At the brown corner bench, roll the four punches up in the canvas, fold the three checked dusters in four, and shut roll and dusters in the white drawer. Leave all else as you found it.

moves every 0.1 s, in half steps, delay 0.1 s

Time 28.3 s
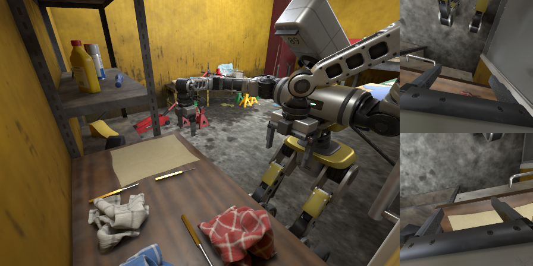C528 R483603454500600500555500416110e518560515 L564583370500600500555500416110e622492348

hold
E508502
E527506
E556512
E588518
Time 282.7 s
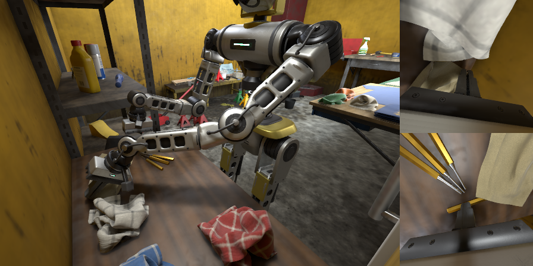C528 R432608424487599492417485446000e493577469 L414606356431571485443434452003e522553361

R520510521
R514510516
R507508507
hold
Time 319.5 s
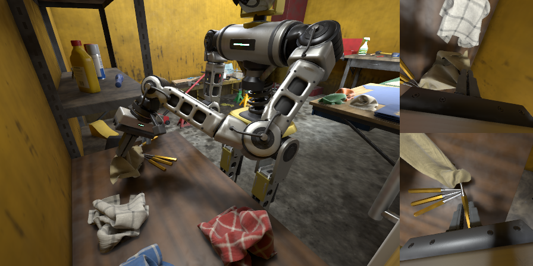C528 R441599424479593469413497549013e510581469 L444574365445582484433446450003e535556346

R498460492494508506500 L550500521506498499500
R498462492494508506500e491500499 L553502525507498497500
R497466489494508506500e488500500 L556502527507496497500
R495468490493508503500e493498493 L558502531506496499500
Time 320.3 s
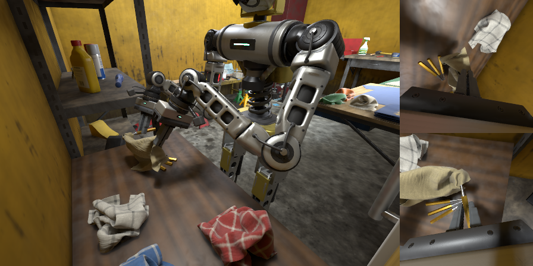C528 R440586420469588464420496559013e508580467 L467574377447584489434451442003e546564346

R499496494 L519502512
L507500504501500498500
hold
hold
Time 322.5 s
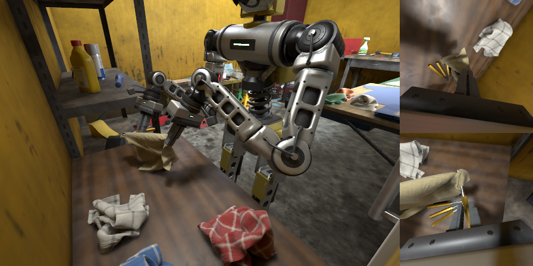C528 R440585419468587463421496561013e509580466 L475574376448585490435452441003e552566345

L510500495
L510498495
L510498495
L509498494
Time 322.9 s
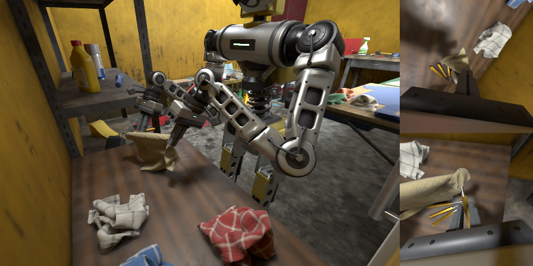C528 R440585419468587463421496561013e509580466 L477574375448585490435452441003e554566344

L509498494
L511498493
L511500493
L510500495
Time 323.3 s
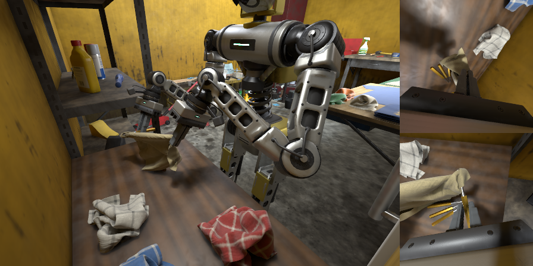C528 R440585419468587463420496560013e509580466 L479574374447584490435452441003e557566342

L510498495
L511498493
L511498493
L511498493
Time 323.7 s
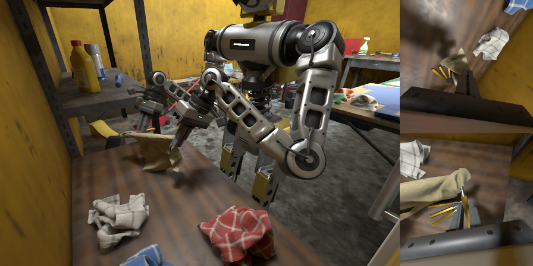C528 R440585418468587462420497560013e509580466 L481573372447585490435452441003e559566341

L511498493
R500500500500500500500 L496500502
hold
hold
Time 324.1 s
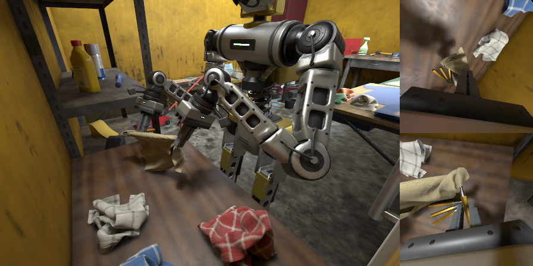C528 R440585418469587462419497558014e509580467 L482573372447585490435452441003e559566341

hold
hold
hold
hold
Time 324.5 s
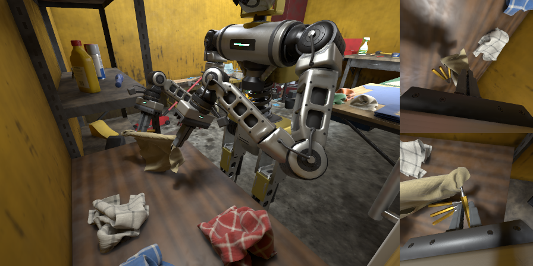C528 R440585418469587462419497559013e509580467 L482573372448585490435452441003e558566341

hold
hold
hold
hold
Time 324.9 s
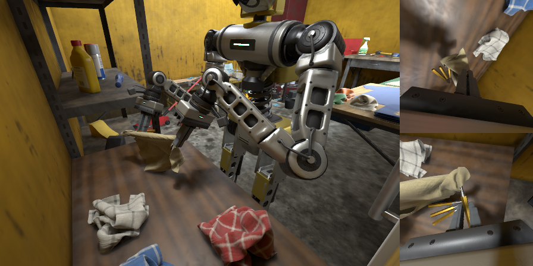C528 R440585418469587462419497559013e509580467 L481573372448585490435452441003e558566341

hold
R498496503502498504500 L495498492
R500494504505490508500 L486498484497500501500
R501492506508484510500 L475496475497502501500
R502488504510478513500 L468496471497504501500
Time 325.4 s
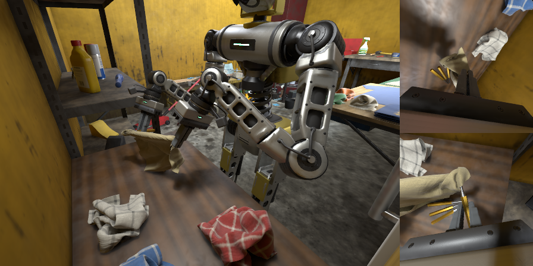C528 R440585419468587462416492554013e508581469 L479573370447584489435452442003e557565340

R503486502509474515500 L466496467497504501500
R502486504509474515500 L466494467497504501500
R502486504509474515500 L465494469497504501500
R503486502509472515500 L465496469494504501500
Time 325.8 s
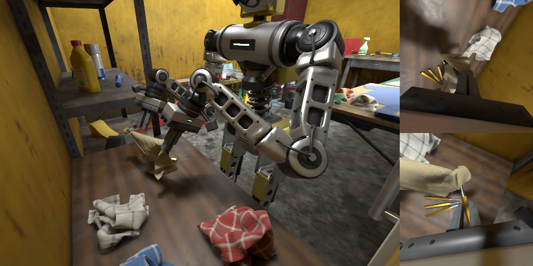C528 R441582419465586462410480539013e505581472 L473572364447584489433451444003e555563338

R502488504510474513500e479496530 L467496470
R502488504510474513500 L468496468497502501500
R503486502509472515500 L466496467497504501500
R503486502509474515500 L466496467497504501500
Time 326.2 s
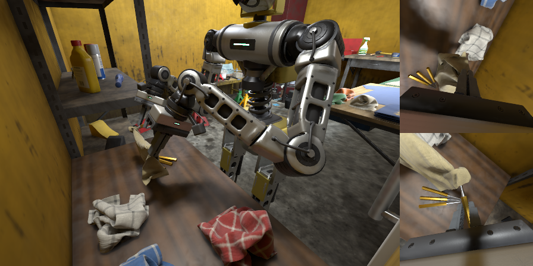C528 R441579420464585462407468518013e501580478 L465571357446584488432449447003e552559336

R504486505509474515500 L467494470496504502500
R504486505509474515500 L468496471496504502500
R503490502507480511500 L472496476497502501500
R502494501505486508500 L480498483498502499500
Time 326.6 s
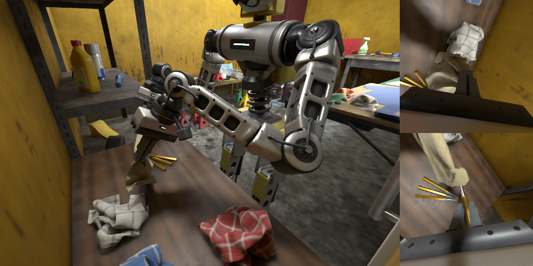C528 R442576421461583460410457496013e498579483 L458571350445583488431447451003e549556335

R502496501502492504500 L491498492
L499500497
L501500498499500502500
hold
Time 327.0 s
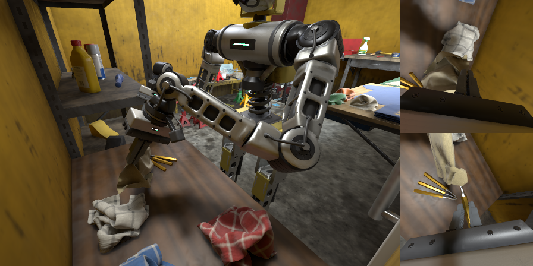C528 R443575421461583459412453489013e497578485 L455570348446583488430447452003e547555334

hold
hold
hold
hold
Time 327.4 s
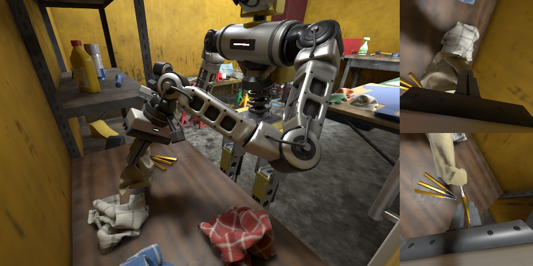C528 R443576421461583460412454489013e497578485 L455570348445583487430446452003e548555334

hold
hold
hold
R500498500502500501500
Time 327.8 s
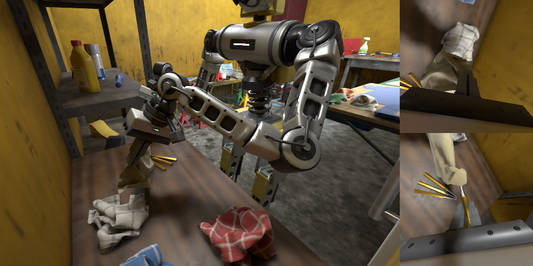C528 R443576421461583460412454489013e497578485 L455570348445583487430446452003e548555334

hold
hold
hold
L501500498
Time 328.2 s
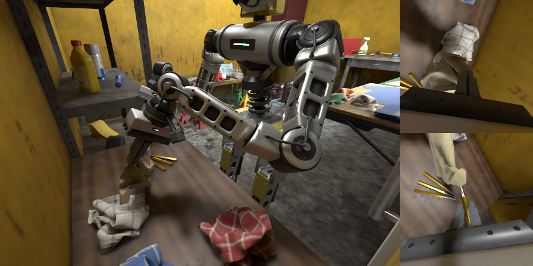C528 R443575421461583460412453489013e497578485 L455570348445583487430446452003e548555334

R500500500 L500500496
L501500491
L502498489
L502498489
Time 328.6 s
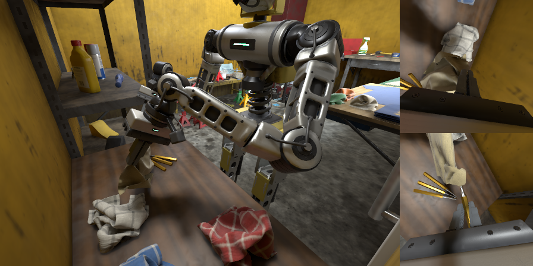C528 R443575421461583460412453489013e497578485 L456570347445583487430446452003e548555334

L502500489
L503500488
L503500488
L503500488
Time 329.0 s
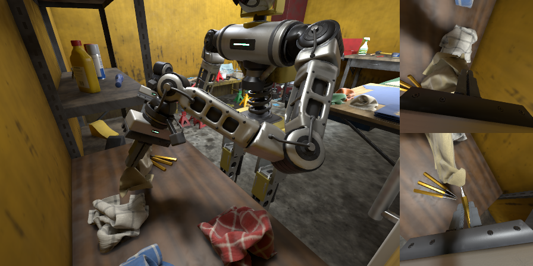C528 R443575421461583460412453489013e497578485 L456570344445583487430446452003e549555333

L501498487
L501498487
L501498487
L503500488
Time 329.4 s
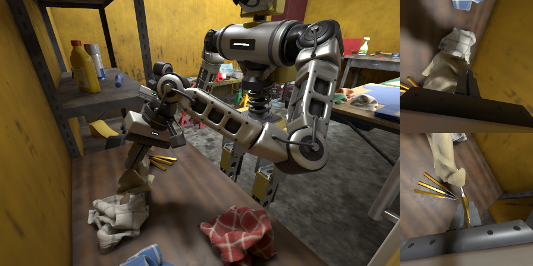C528 R443575421461583460412453489013e497578485 L456570342445583488430447452003e550554332

L504500486
L502500485
L502498485
L502498482
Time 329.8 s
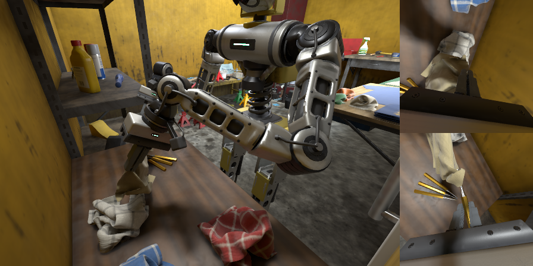C528 R443575420461583460412453489013e497578484 L457570341445583488430447452003e551554331

L502498482
L503498480
L503498480
L503498480
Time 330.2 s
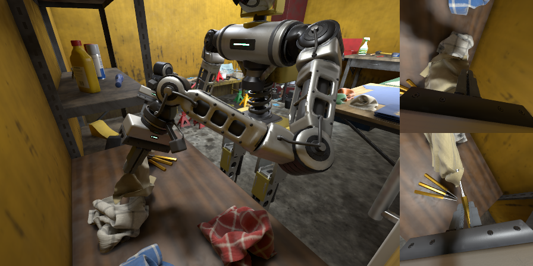C528 R443575420461583459412453489013e497578484 L457570339445583489430447452003e552554331

L504498479
L505496477
L504498474
L504498474
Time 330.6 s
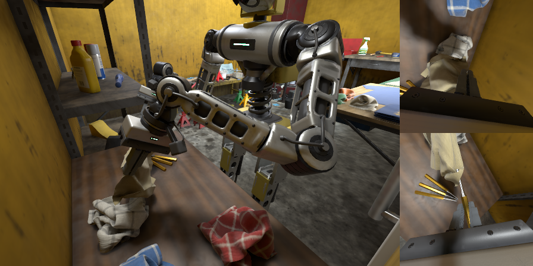C528 R443575420461582459412453489013e497579484 L457570337445583489430447453003e552553330

L504498474
L505496473498496499500
L504496470
L506496468
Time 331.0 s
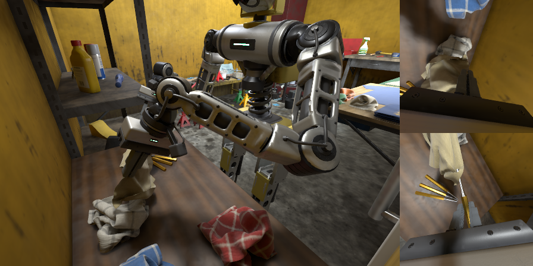C528 R443575419462582458412453489013e497579484 L457570335445583490429447453003e553553329

L506498468
L505498465
L506496464
L506496464
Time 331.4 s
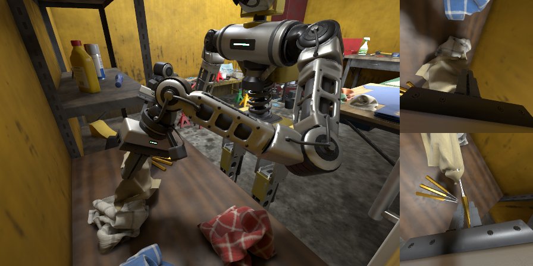C528 R443575419462582457412453488014e497579484 L458570333445583491429448453003e554552328

L507496466
hold
hold
hold
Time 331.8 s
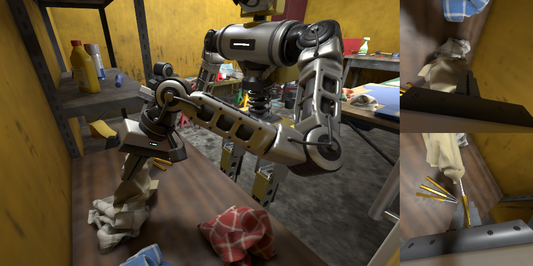C528 R443575418462582457412453488013e498579484 L458570332445583491429448453003e554552328

hold
hold
hold
hold
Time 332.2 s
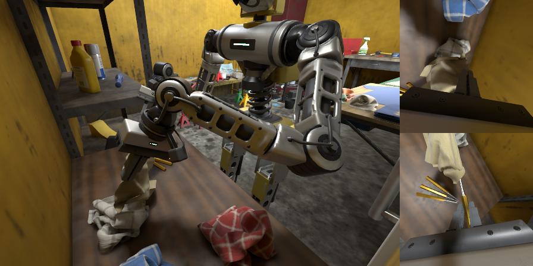C528 R443575418462582457412453488013e498579484 L458570332445583491429448453003e554552328

hold
hold
hold
hold
hold
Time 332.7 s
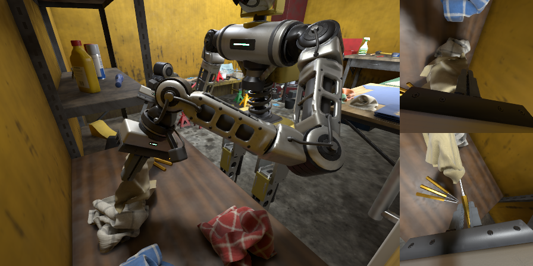C528 R443575418462582457412453488013e498579484 L458570332445583491429448453003e554552328

hold
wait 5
L499496486
L495498504
L491500523
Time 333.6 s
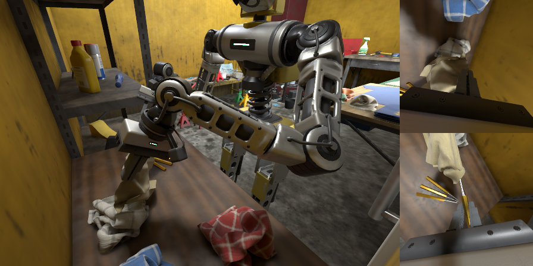C528 R443575419462582457412453489013e497579484 L457570334445583491429448452003e553552329

L489502540
L492504547
L498506548
R499504502502500497500 L507516546504502498500
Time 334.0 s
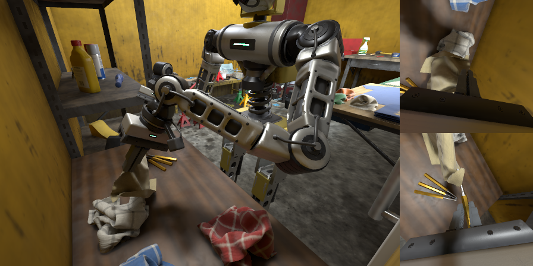C528 R443575420461583459412453489013e497578485 L455570342445583488430447452003e550554332

R501508494503498495500 L514524546510506499500
R504514486503496495500 L519536545513508498500
R504520482501496494500 L523544542514510497500
R504524479501496494500 L524552541513510494500
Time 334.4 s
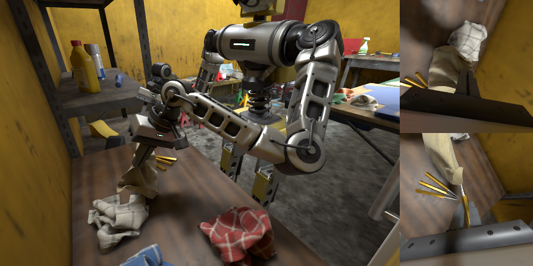C528 R443578419465585461411457486013e497578483 L459577353446584496428451451003e553559335

R505526477501496494500 L524554538512508496500e527528517
R504528479503494495500 L520554536514508497500
R504526482503494495500 L518552535514510497500
R504528482503494495500 L517552529512510496500
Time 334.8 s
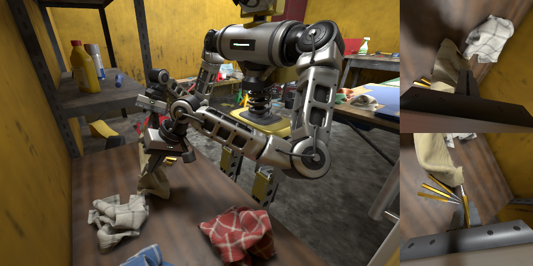C528 R444584414470587461410461482013e497579480 L464589361449586508423459452003e559564338

R503528483503494495500 L517552527511508497500
R503522488503494495500e494498499 L511544521508508498500
R504516490502496497500e493498500 L508530514507506497500
L505516508
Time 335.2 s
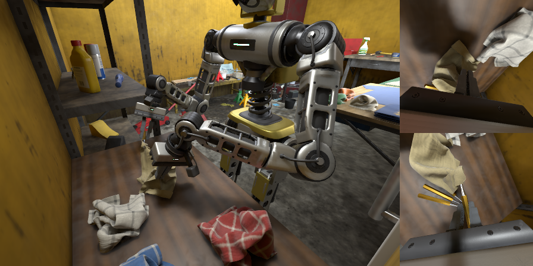C528 R444590411475589462409465477013e496579480 L467599366452586518419464454003e562566340

R501502498
hold
hold
L498498499500500500517
L498492499500502500523
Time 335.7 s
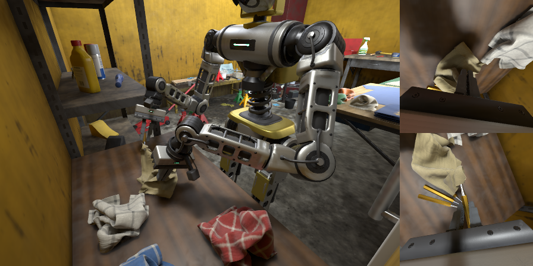C528 R445590410476589462409466477013e496579480 L467600367452586519418465454003e562567340

L498472503506504501500
L496452507514506504504
L494438513516508505500
L490432520517510503500
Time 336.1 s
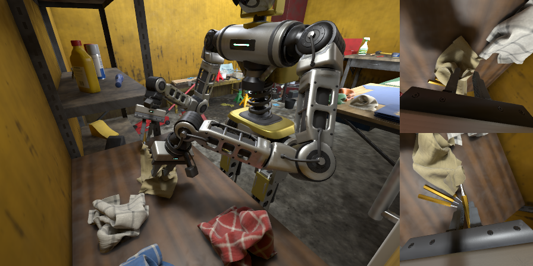C528 R445590410476589462409466477013e496579480 L466594367452584524418466454030e561565339

L485438528517518506500
L479452534516526508503
L470462545516530508500
L466468552514530508500
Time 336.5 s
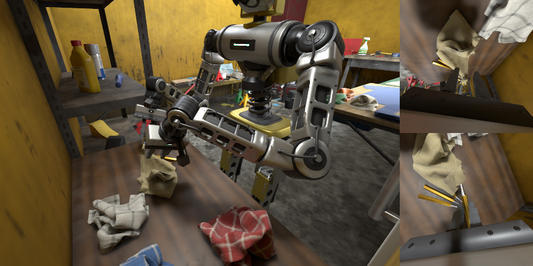C528 R445590410476589462409466477013e496579480 L462580374453577543413467464033e553562338

R499500502 L471476548512526507500
L478486536509518505500
L487494518505508503500
L494498506502502501500
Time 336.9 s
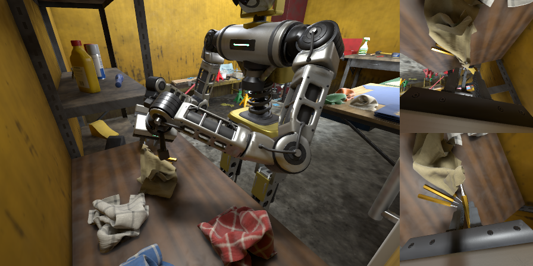C528 R445590411476589462409466477013e496579480 L457576383458571556409466476033e547561341

hold
hold
L498502508498500499500
L493506519
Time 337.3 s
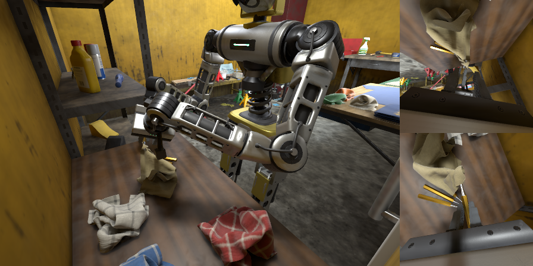C528 R445591411476589462409466477013e496579480 L456576384459571557409466476033e546561341

L487510529496498500500
L483516534494498499500
L481520535494498499500
L483522532494498499500
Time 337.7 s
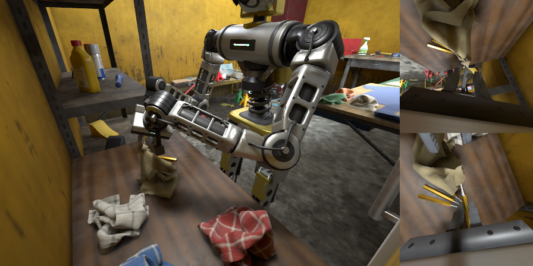C528 R445591411476589463409466477013e496579480 L453578390459573555409466477033e543561344

L485524528494498499500
L484528526
L484532523
L486536519
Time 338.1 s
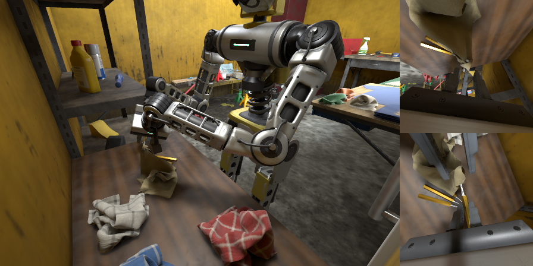C528 R445591411476589462409466477013e496579480 L450584396459575551409466477033e539562349

L489532514
L492522509
L496512502
hold
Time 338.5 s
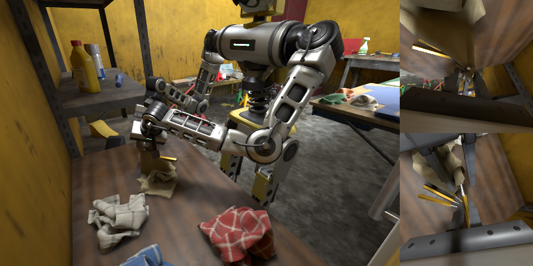C528 R445591411476589462409466477013e496579480 L447590400459575551409466477033e538563352

hold
hold
L500498500500500500474
hold
hold
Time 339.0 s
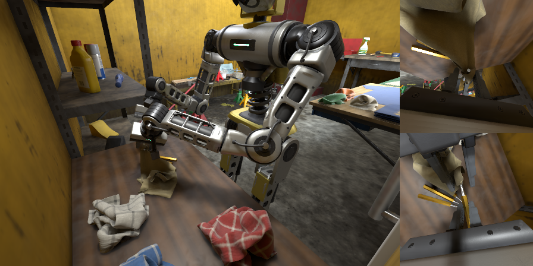C528 R445590411476589462409466477013e496579480 L447591399459575551409466477008e538563352

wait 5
L499500497
L500500496
L501500491
L502500489
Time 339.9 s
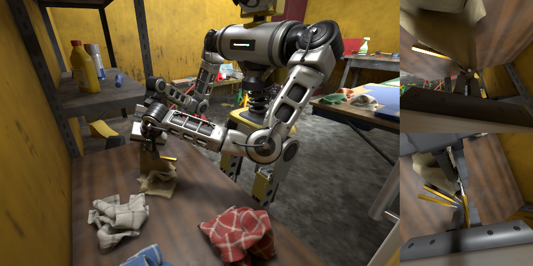C528 R445590410475589462409465478013e496579480 L447591399459575552409466477007e538563352

L501500487
L501500487
R500500504503500499500 L502500485
L502500485
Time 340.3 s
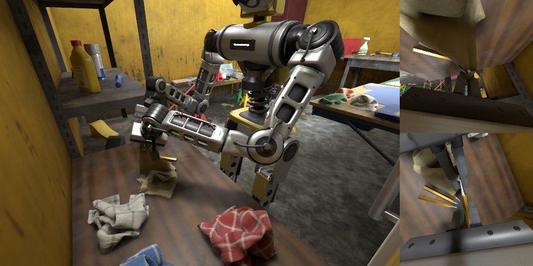C528 R445590410476589462409465477013e496579480 L448591398459575552409466477007e538563352

L501500484
L502500482
L503500480
L503502480497498501500
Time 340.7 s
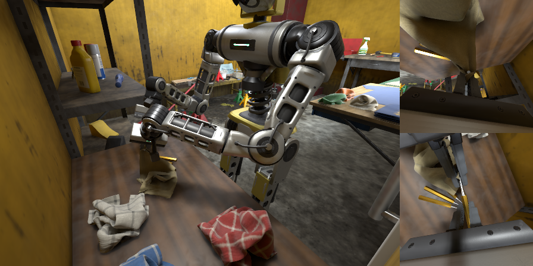C528 R445590410476589462409466477013e496579479 L448590397459575552409466478007e539563351

L502502478
L502502478
L501502475
L502502473
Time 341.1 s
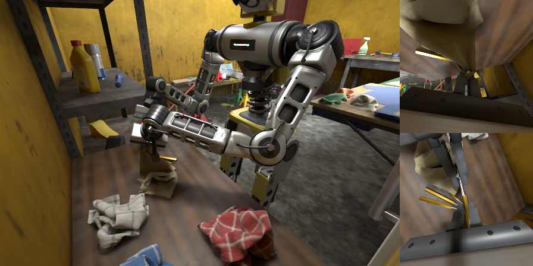C528 R445590409476589461409466477013e496579479 L448590396459575553409466478007e540563350

L503502472
L503502472
L502502471
L503504469
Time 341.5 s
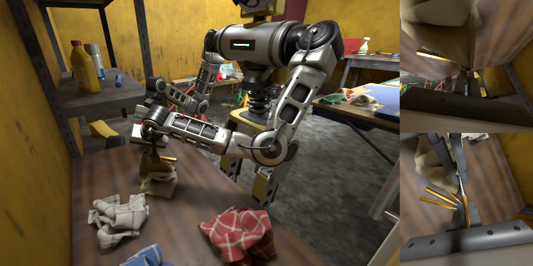C528 R445590409477589461409466477013e496579479 L449590395459574553409466478007e540563349

L503504469
L503504469
L502502471
L502502471
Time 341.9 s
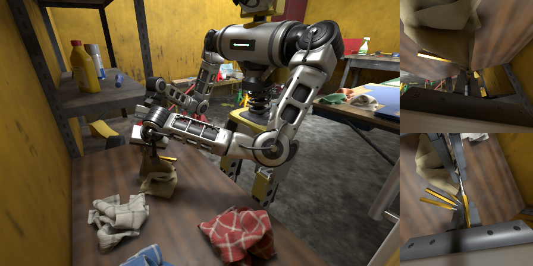C528 R445590408477589460409466477013e496579479 L449590393459574553409466478007e541563349

hold
hold
hold
hold
